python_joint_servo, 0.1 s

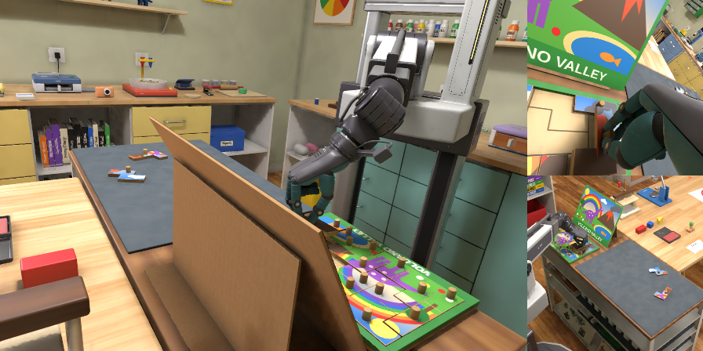R joints -18 79 62 -35 -67 77, 640 94 58, 0 2 -100, 66 -75 -2, 4, tips 15 37 122, 24 58 122, 6 54 123, -9 29 73, -17 31 64. Torso joints 645. Base. Camera 1194 398 360, -76 -56 -34, -62 78 9
arm.servo_j([-0.310, 1.376, 0.062, -0.618, -1.163, 1.351])
arm.gripper.move(0.004)
arm.move_thumb(0.015, 0.037, 0.122)
arm.move_index(0.024, 0.058, 0.122)
arm.move_middle(0.006, 0.054, 0.123)
arm.move_ring(-0.009, 0.029, 0.073)
arm.move_little(-0.017, 0.031, 0.064)
torso.move(0.645)
base.move(0.000, 0.000, 0.000)

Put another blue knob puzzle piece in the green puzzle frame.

arm.servo_j([-0.312, 1.374, 0.064, -0.624, -1.170, 1.345])
arm.gripper.move(0.000)
arm.move_thumb(0.016, 0.041, 0.120)
arm.move_index(0.023, 0.056, 0.121)
arm.move_middle(0.006, 0.052, 0.122)
arm.move_ring(-0.009, 0.029, 0.071)
arm.move_little(-0.017, 0.031, 0.066)
